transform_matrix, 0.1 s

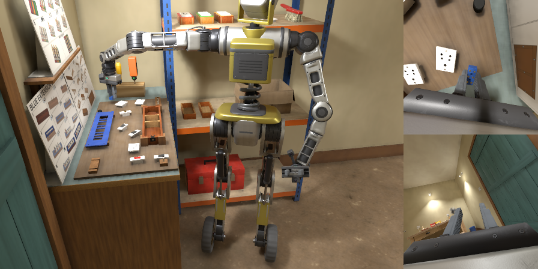R -292 -202 780, -84 22 49, 12 97 -22, 40. L 101 731 898, 0 0 -100, 22 98 0, 17. Base. Camera -1372 -39 1504, 87 17 -47, 19 -98 -1
right matrix: 0.524 0.120 -0.843 -0.292 0.129 0.967 0.218 -0.202 0.842 -0.223 0.491 0.780; gripper: 0.040
left matrix: -0.975 0.221 0.002 0.101 0.221 0.975 0.003 0.731 -0.002 0.003 -1.000 0.898; gripper: 0.017
base: 0.000 0.000 0.000

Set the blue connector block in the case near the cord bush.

left matrix: -0.892 0.453 0.003 0.121 0.453 0.892 -0.002 0.693 -0.004 0.000 -1.000 0.914; gripper: 0.000
